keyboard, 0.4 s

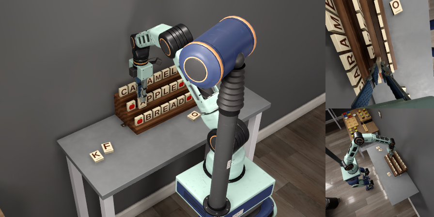R -90 1111 1485, -1 100 0, 61 0 -79, 11. Base. Camera 1245, 0 62 78, 100 0 0

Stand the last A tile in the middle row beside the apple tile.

> a2 r8 w3 x11
